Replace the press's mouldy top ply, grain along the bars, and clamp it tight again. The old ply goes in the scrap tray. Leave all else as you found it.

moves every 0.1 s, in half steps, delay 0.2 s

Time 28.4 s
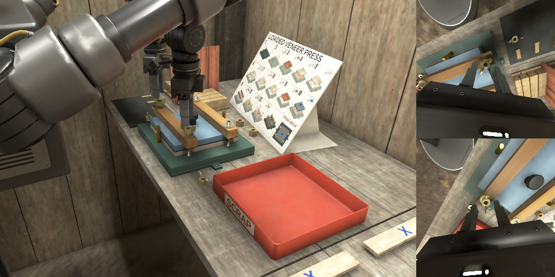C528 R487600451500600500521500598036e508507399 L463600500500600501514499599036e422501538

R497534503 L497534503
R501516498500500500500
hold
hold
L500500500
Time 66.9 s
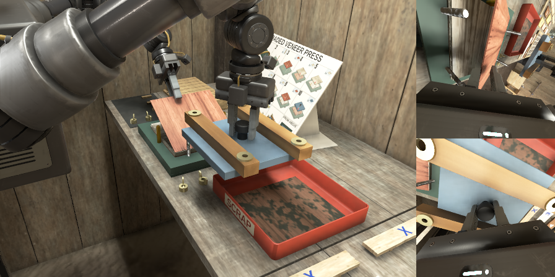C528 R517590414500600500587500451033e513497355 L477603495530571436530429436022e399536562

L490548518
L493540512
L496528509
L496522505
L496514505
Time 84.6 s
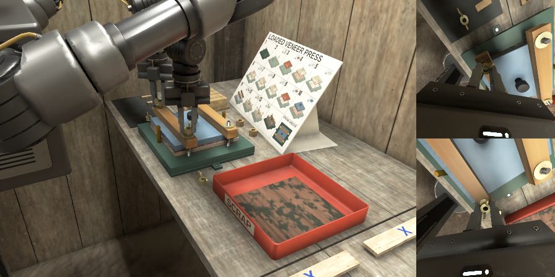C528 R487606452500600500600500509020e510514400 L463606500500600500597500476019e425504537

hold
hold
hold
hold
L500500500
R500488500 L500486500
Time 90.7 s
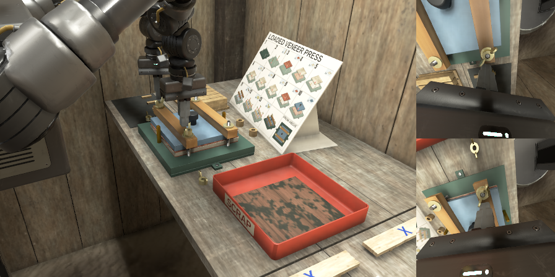C528 R485605459500600500410500457000e495497408 L464605507500600500400500490000e421512545

R530502450501454498500e524494460 L511500444501454498500e534496471
R507500442501454498500e525494456 L488498443501456498500e523494477
R495500450500464500500 L478500454500464500500
R493498471 L484500476500480500500
hold
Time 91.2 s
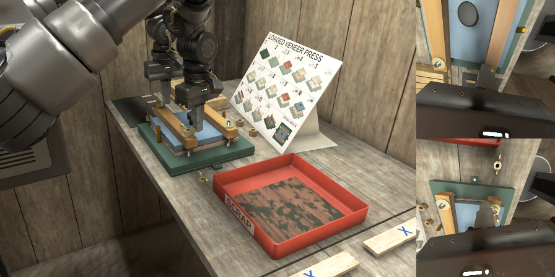C528 R493605450500600501432501427000e500496401 L468605496500600501411500455000e430512538

hold
R497500501500500500500
hold
hold
R498482499 L498482499
R495466502500500500536 L497466503500502500536
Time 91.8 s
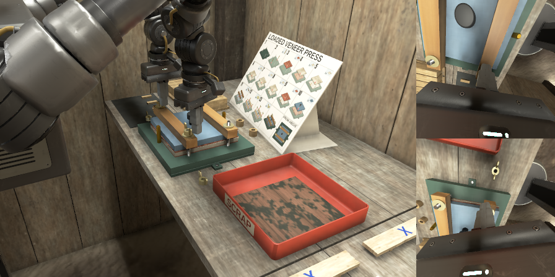C528 R492605448500600500435500424000e500496398 L467605494500600500413500450000e431512537

R478468517500508500500 L484468522500514500500
R461488529500514500500 L472488540500524500500
R466506529 L477506538500520500500
R484518517 L489518521
R499534502 L498534504
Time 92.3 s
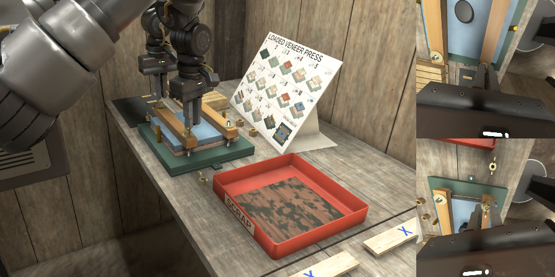C528 R489600450500600500432500427025e498493399 L465600497500600500410500457013e426509540

R502544494500500500464 L502542494500500500464
R502534496 L502532496
L499516502500500500500
hold
L497502501
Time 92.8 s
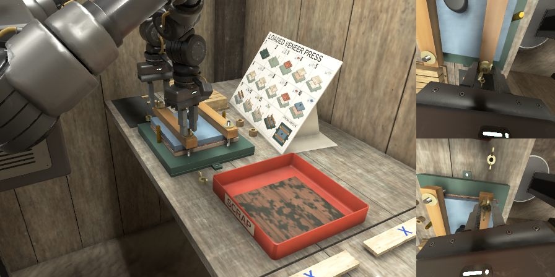C528 R487607452500600500431500428021e499498404 L463607500500600500408500461028e426514542

hold
R497504501500508500500 L497502501500508500500
R497504501502548501500e505506498 L497502501502548501500e502492494
R497504501502594501500 L497502501502594501500
R499504502502624501500 L497502501502622501500
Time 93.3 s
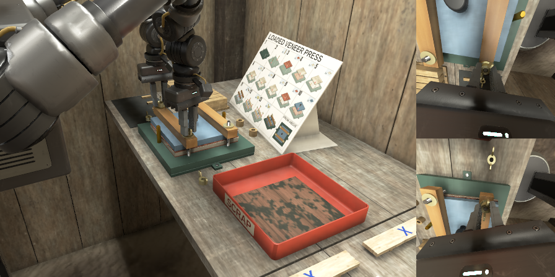C528 R487607452501600500430500429020e499498404 L464607500501600500407501462019e426514543

R499504502500632500500 L499502502502630501500e500488496
R498504504500636500500 L499502502502632501500
R500504504502636501500e517522496 L499502502502632501500
R501504503502636501500 L499502502501632503500
R503504503502634501500 L500502500501632503500e502490494
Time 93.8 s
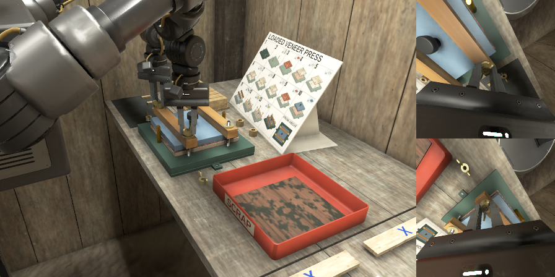C528 R487607452500600500401501513020e502502403 L463607500501600500413500550019e426512541

R503504503500636500500 L500502500501632503500
R504504502500634500500 L500502500500630500500
R504504502500634500500e515522496 L500502500500630500500e500490496
R504504500501634498500 L500502500500630500500
R504504500501634498500 L501502498500630500500
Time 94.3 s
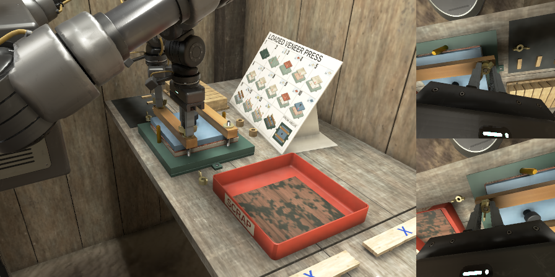C528 R486607452500600500467500594020e506508402 L463608500500600500503500600019e426511541

R504504500500630500500e512522497 L501502498500626500500
R503502499500590500500 L502500496500586500500
R501502498500542500500 L499500497500540500500
hold
hold
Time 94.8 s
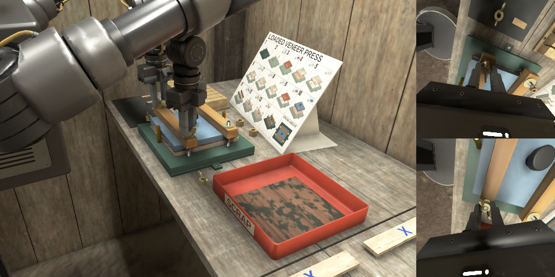C528 R487608452500600500561500579021e509512401 L463608500500600500585499553020e426509540

hold
R500502500500532500500 L499500497499532502500e503494493
R500502500500566500500 L499500497501564503500
R500502500500588500500 L499500497502586501500
R501500498502588501500 L499500497500586500500
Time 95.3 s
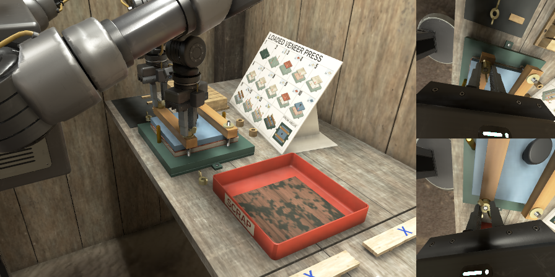C528 R487608452500600500568500573020e509512401 L463608500500600500589500545020e426509540

R500500500502562501500 L498500499500560500500
L498500499500532500500
R500500500500516500500
hold
hold
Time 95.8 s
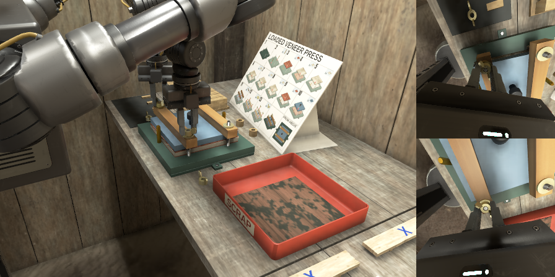C528 R487608452500600500595500532022e510515400 L463608500500600500600500498021e426508539

R501500498500510500523 L498500499500510500523
hold
hold
hold
R500500500
hold
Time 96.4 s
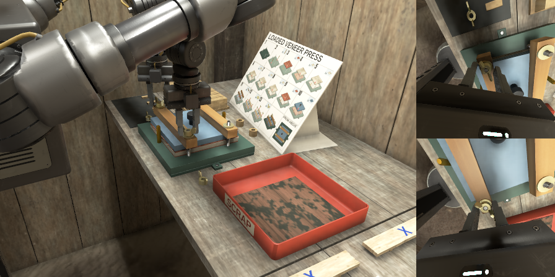C528 R487608452500600500596500529037e510515400 L463608500500600500600500494044e426508539

R499494502 L500482500
R500480500 L500450500500498500500
R500466500 L496436505500480500500e469454496
R499456497 L491450511500448500500e469466502
R501458492500496500500 L487474521500416500500e471486512
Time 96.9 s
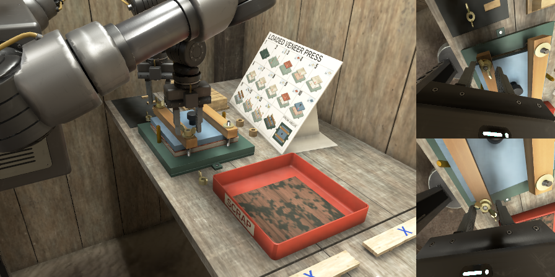C528 R487607452500600500596500527045e510515400 L463604500500600500600500493044e425505539

R507466483500490500500 L486492527500394500500e474502521
R514478473500482500497e505474467 L485498530500384500497e475508522
R518488462500478500500 L486500529500380500500e475510524
R519496456500474500500 L484500528500378500500e476510520
R518502453500474500500 L484500528500380500500e474510521
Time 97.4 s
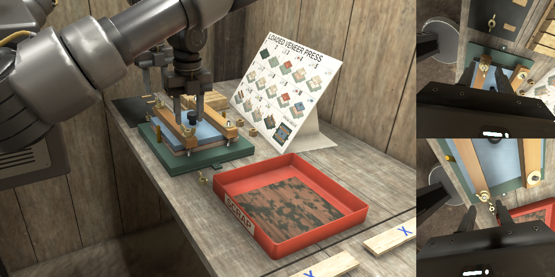C528 R488598449500600500594500533045e510508395 L461597505500600500582500557044e418502541

R519504456500474500500 L483500530500380500500e474508521
R518510458500474500500 L483502530500380500500e474510519
R516516461498474499500 L484504528500380500500e474510521
R515526465498476499500 L485506526500380500500e477514518
R513532471500480500500 L486510527500378500500e479514519
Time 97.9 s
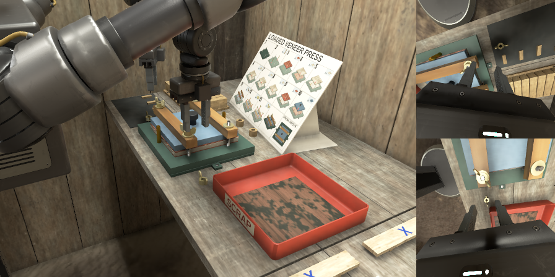C528 R493598439500600501585499552042e514507385 L457597512500600500496500600041e411504547

R509540478499484502500 L486514527500378500500e481518518
R507544483499486502500 L486520527500380500500e484522517
R507546490500488500500 L485526524500380500500e487524516
R503546493501490498500 L486536522500380500500e490530518
R502546496500492500500 L490546519500380500500e497536516
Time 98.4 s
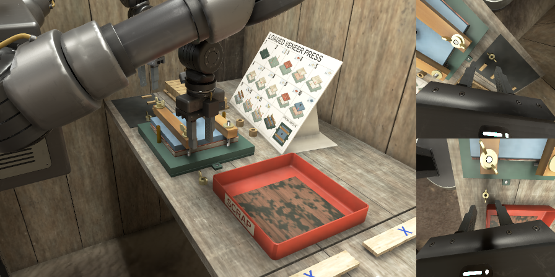C528 R495606432500600500575500566042e517512381 L453600518500600500414500551041e406508551

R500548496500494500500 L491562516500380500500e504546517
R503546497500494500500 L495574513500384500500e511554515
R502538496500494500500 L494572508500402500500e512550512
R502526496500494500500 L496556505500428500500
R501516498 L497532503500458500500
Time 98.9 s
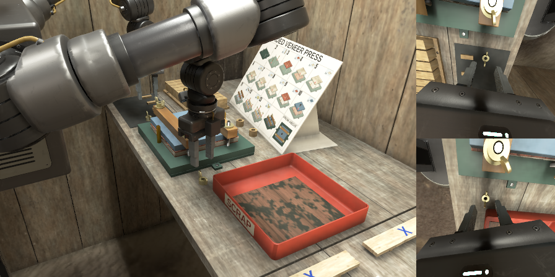C528 R496618431500600500571500571042e520520382 L451613523500600500410500456041e406518555

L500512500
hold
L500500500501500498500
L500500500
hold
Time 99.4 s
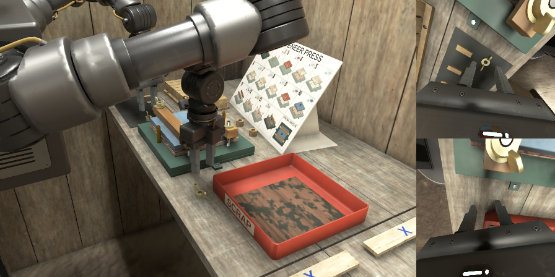C528 R496621431500600500569500573042e520523383 L450621524500600500431500428041e407523556

R498498495500500500494
R496498479500492500500
R494496458500484500490
R493496440500478500500
R491496435500478500500
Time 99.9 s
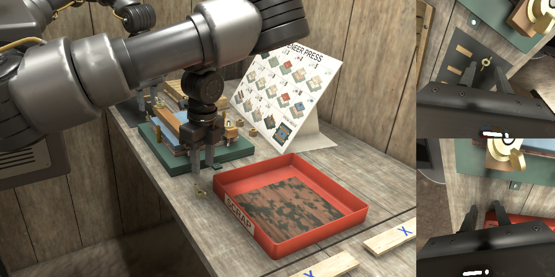C528 R496621430500600500568500573036e521523382 L450621524500600500431501428041e407523557

R492496447500482500500
R495496465500488500500
R496498483
hold
R498500499498498499500
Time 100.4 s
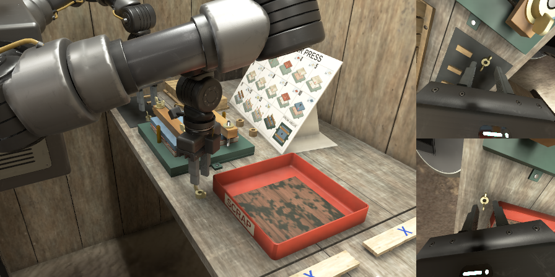C528 R494620417500600501556499583032e523522371 L450621524500600500431501428041e407523557

hold
hold
R501514498500502500500 L500512500
R501528498 L500524500
R501538498 L498532499
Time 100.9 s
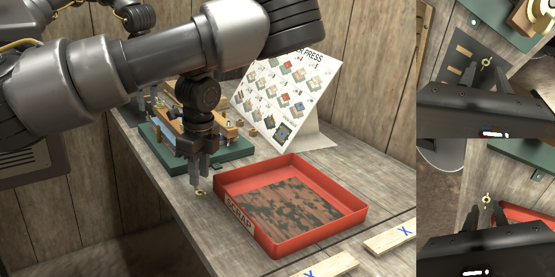C528 R494620416500600500554500584032e522522371 L450621524500600500431501428041e407523557

R502536501e505524509 L500532500
R501534503500502500500 L497532501
R499530502 L497528501
R498524499 L498522499
R500516500 L500516500500502500500
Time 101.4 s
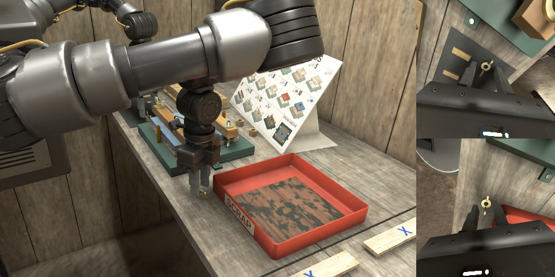C528 R494628416500600500555500583032e524527373 L450627524500600501431501428041e409528557

R501508498
R500504500
hold
R500500500500500500469 L500498500500500500460
hold
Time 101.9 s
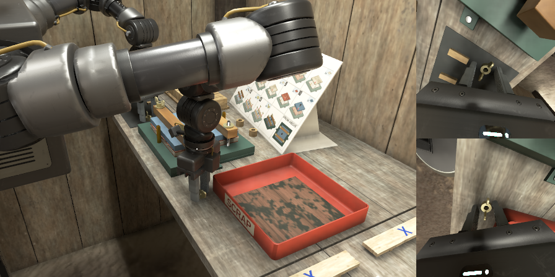C528 R494632416500600500556500583032e524531374 L450631524500600500430500428041e409530557

L500500500
hold
hold
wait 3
R498478499 L498484499
R500454500500496500500 L498464499
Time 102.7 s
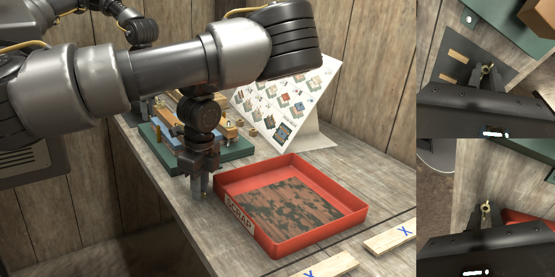C528 R494632416500600500556500583020e524531374 L450631524500600500430500428019e409530557

R500428504500474500500 L503438499
R501416509500444500500 L504422495500504500500e486446492
R504412515500412500500e479424487 L510412496500508500500e488438486
R509418519500392500500e478428491 L517414496500512500500e492440483
R512426529500382500500e478440500 L529422493499512502500
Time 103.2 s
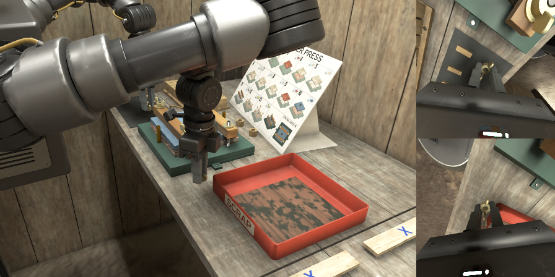C528 R494618417500600500535500594020e522522372 L450619524501600500429501429019e407524557

R518436540500382500500e478450510 L541432489500512500500
R525454559500390500500e479464530 L556452487500512500500
R533472575500400500500 L565470484500510500500
R536488585500416500500 L571490482500508500500
R537498587500428500500 L572500483500506500500
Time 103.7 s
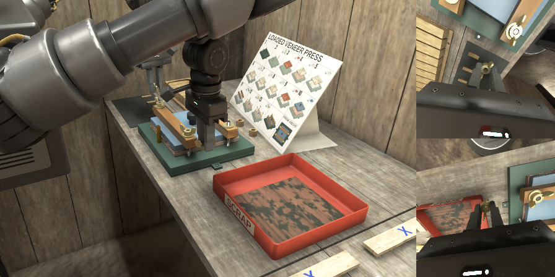C528 R499602427500600500445500584020e517508373 L459602521500600500423500437019e409512552

R537504587500434500500 L572504483500506500500
R537504587501436498500 L572502483500506500500
R535504587501438498500 L571504482501506498500
R535502587501438498500 L571502482501506498500
R532502579502444501500 L564504484501506498500
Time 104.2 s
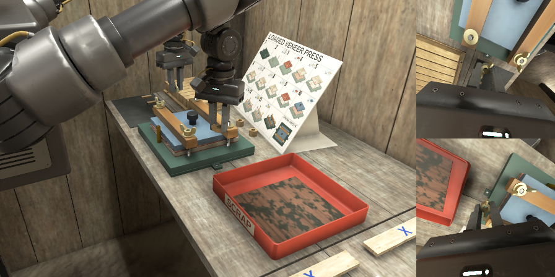C528 R508602448500600500408500539020e512508389 L477602517499600500419499441019e423512543

R529502569502450501500 L556502485
R523502549501464498500 L541502489500504500500
R513502531501476498500 L525500491
R504500515501488498500 L510500496e510494487
hold
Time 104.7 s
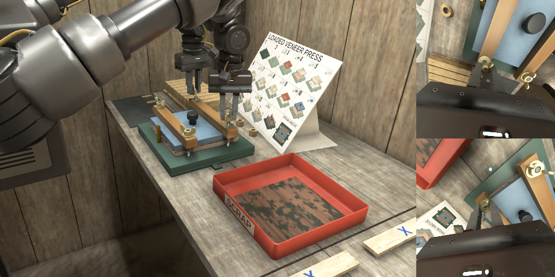C528 R514603464500600500400500500020e505510405 L490603514500600500417500444019e435513534

hold
hold
hold
R502506501 L500506500
R502512501 L500512500
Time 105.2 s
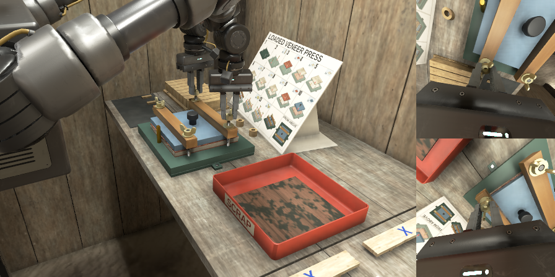C528 R515603465500600500400500496020e504510407 L491603513500600500417500445019e436513533

R500518500 L500516500
R499516502 L500514500
R499512502 L498510499
R499512502500508500500 L498508499500508500500
R499514502500548500500 L498504499500550500500
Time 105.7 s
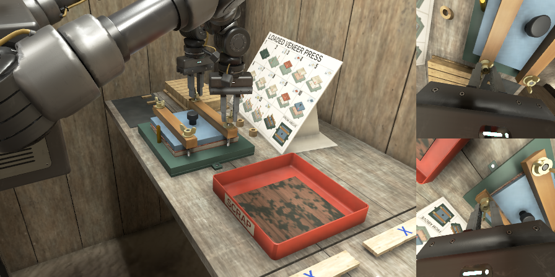C528 R515605466501600500400501496020e504512408 L491606514500600500417500445019e437514533

R500514500500596500500e512526497 L498504499500596500500
R503510499500626500500e515530495 L498504499499626502500
R503502499500632500500e515528496 L498504499502634501500
R503502499500636500500 L496504498502636501500e501488492
R503502499500636500500e508518497 L496504498502636501500e502502501
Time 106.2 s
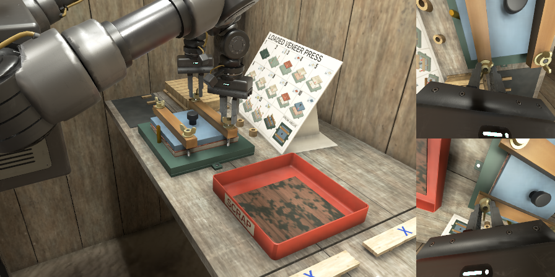C528 R515606466500600500416500555020e506515407 L491606514500600500400500503019e436512532

R503502499502636501500e503504497 L496504498501636503500
R503502499502634501500e503502497 L496504500501636503500e502502501
R501502498500634500500e501500498 L496504500501636503500
R501502498500634500500e501500498 L497504501501634503500e500508504
R501502498500636500500e501500498 L497504501501636503500
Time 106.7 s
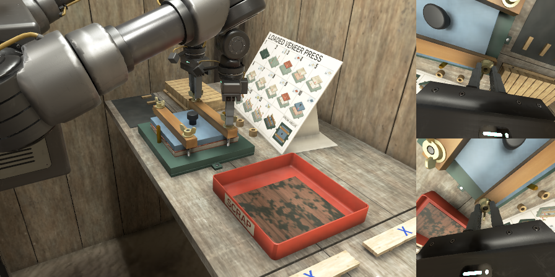C528 R515606466500600500512500599020e508519407 L491606514501600500459500591019e436510531

R501502498500636500500e501500498 L497504501501636503500e501508503
R501500498500636500500e501500498 L497502501502636501500
R501498498500636500500e501500498 L497500501502636501500e501504503
R501496498500636500500e501496498 L497498501502638501500
R501494498500628500500e498494499 L497496501502630501500e501504503
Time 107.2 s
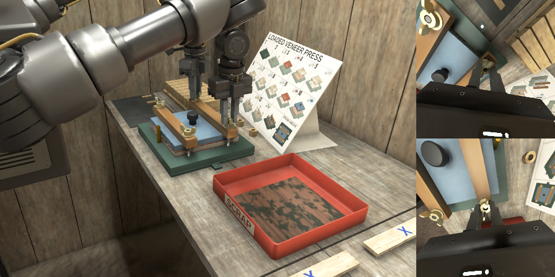C528 R515606465500600500594500533020e508519407 L491606514501600500563500578019e436511531

R501492498500584500500 L497494501502586501500
R501492498500540500500
hold
hold
hold
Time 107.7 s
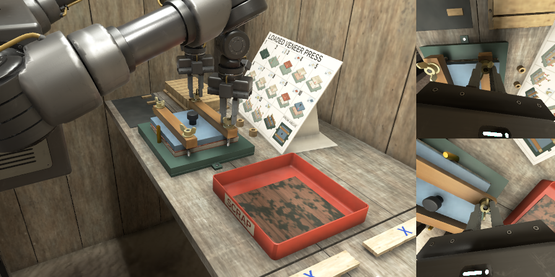C528 R515606465500600500593500463020e508519406 L491606514500600500599500517019e436511531

R503492499501500498512 L497494501502500501512
hold
hold
L498496499500500500500
hold
hold
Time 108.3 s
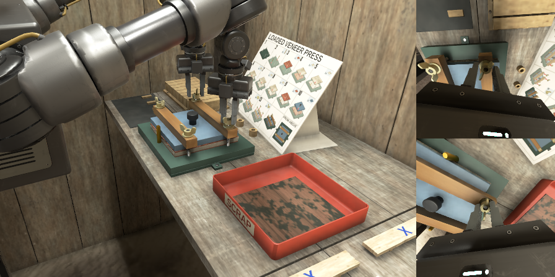C528 R515606465500600500593500462020e508519407 L491605514500600500599500517031e436510531

hold
hold
R500486500 L500486500
R499462502e489470500 L501460498
R496452516500500500469e475462513 L490452509500500500469
R489470541e463482541 L470468529
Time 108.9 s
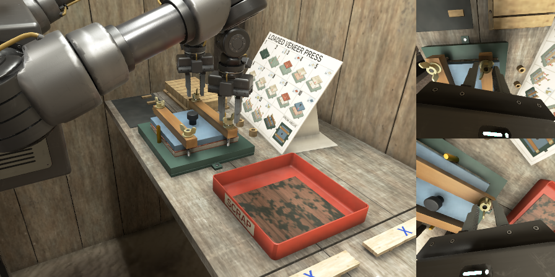C528 R515604466500600500593500463032e508518406 L491604514500600500599500517031e436510531

R488498549e466506549 L463500536
R493522536 L477522527
R511530509500490500500 L505532513500492500500
R535524489500474500500 L534522508500476500500
R548510475502462501500 L552508500502462501500
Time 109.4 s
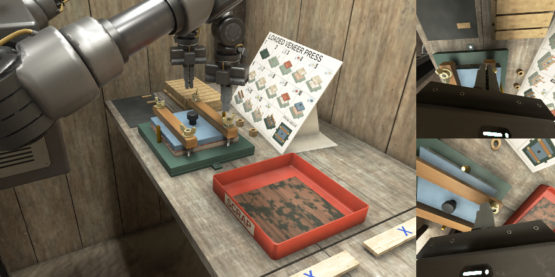C528 R513601473500600500593499463000e502515413 L486602520500600500599500517000e430507535

R542504462500456500500 L554502490500456500500
R525502452500456500500 L549502473500454500500
R504500445500454500500 L534502456500454500500
R482500446500456500500 L513500445501456498500
R462500456500456500500e509470463 L488498441501456498500
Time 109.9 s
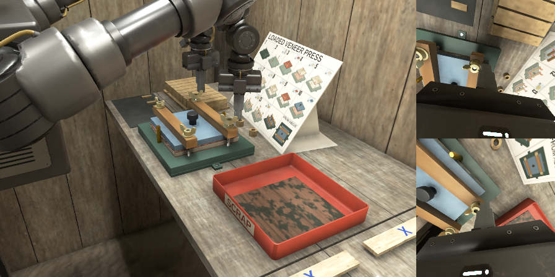C528 R521604466500600500600500494000e505516409 L496604518499600500588501548000e438512530

R447498477500456500500 L466498453500456500500
R440498503498454499500 L449498472498454499500
R447498527498454499500 L442500497498454499500
R462500544500456500500 L445500518500454500500
R485500555500456500500 L458500538500454500500
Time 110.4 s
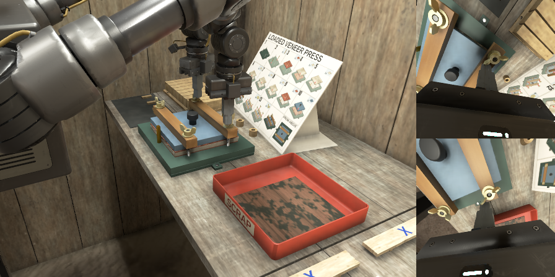C528 R512604460501600500595499531000e507510401 L492604507500600500564500576000e439514530

R506500557499454502500 L475500553500454500500
R529500549500454500500 L499500558500456500500
R547500533500456500500 L521502552499456502500
R557500509502456501500 L543502538499454502500
R556502485502456501500e514508488 L556502515500456500500e536500467
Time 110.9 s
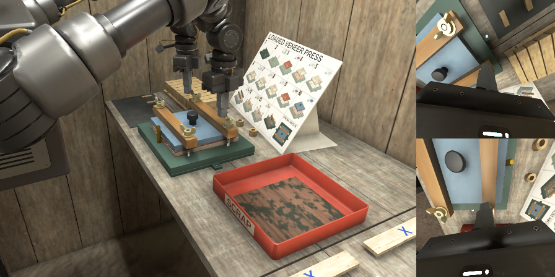C528 R511604471500600500577500564000e500510412 L485604517500600500532500595000e431515539

R546502463501456498500e529506467 L556500491500456500500e540492456
R529500447501456498500e535496454 L552498470503456499500
R505500441500454500500 L535498454503454499500
R480500446500454500500 L512500442501454498500
R461500459500454500500 L487500444501456498500e501490492
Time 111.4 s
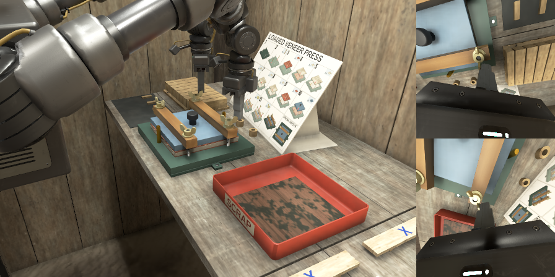C528 R521604466500600500548500588000e503512410 L497604517500600500495500600000e438516532

R444498478500456500500 L466500453498456499500e489486506
R442498504500456500500 L449498472500456500500
R446500525498456499500 L441500495498454499500
R462500544497454501500 L445500518500454500500e462498538
R482500558499454502500 L456502542499454502500e460488533
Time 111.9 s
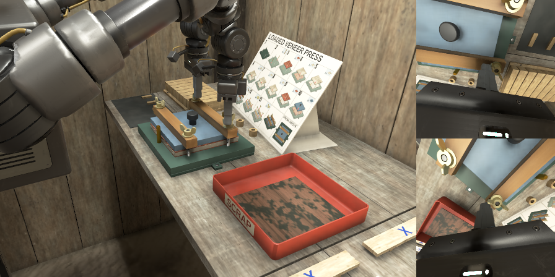C528 R512604460501600501513499599000e505506402 L492604507500600501459499591000e439515531

R508500558500456500500e477520544 L478500552499456502500e471490522
R529500549502456501500e489532537 L499500558499454502500e482500516
R546500530500456500500e501536522 L524500551500454500500
R557502509500456500500e508528508 L543502538500456500500
R556502487501456498500e515512489 L554502516500456500500
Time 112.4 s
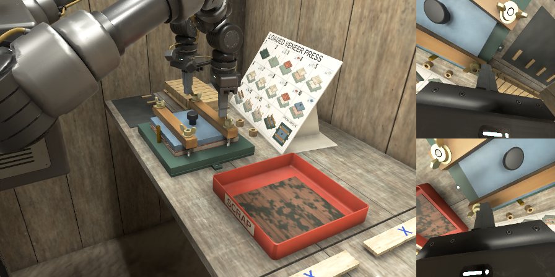C528 R511604471500600500476500597000e499509413 L485604517500600500428500569000e431514538

R548502464500454500500e524502469 L557500494500454500500
R526500448500454500500e530492454 L548500468502456501500
R506500440500454500500 L536498450503456499500e534500462
R482500445501456498500 L514500443501456498500e520492474
R462500458500456500500 L489500443501454498500e503492493
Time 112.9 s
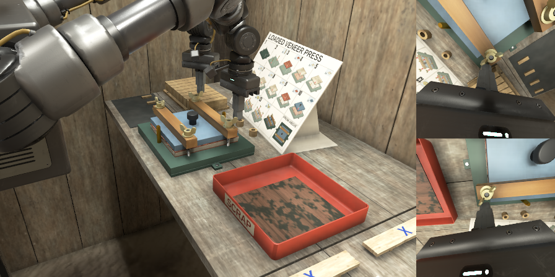C528 R521605466500600500441500581000e503512410 L496604518499600500407499538000e438518533

R446498479500456500500 L465500455499454497500e487490510
R440498503500454500500 L449498472500454500500e477484518
R448500526500454500500 L442498497500456500500e464488533
R462500544497456501500 L445500516497456501500e461498540
R484498554497456501500 L456500538498454499500
